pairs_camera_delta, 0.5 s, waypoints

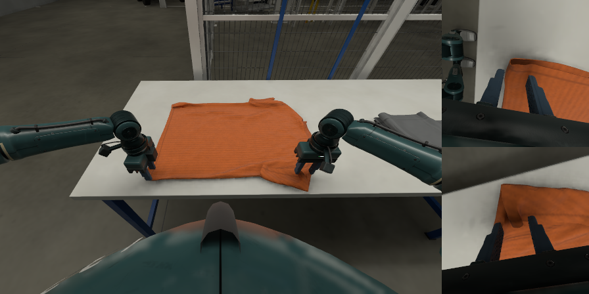R 287 80 586, -1 66 75, -100 -1 -1, 39. L -244 86 589, 0 67 74, 0 -74 67, 35. Base. Head 0 48. Camera 1335, 0 -67 -74

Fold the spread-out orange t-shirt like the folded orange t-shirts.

R: position x=+0 y=+18 z=+19 | L: position x=+3 y=+17 z=+19 rotation rx=+0.1 ry=+0.0 rz=+0.0 | base forward=+0 left=+0 turn_left=+0.0 | head pan=-0.1 tilt=+0.0
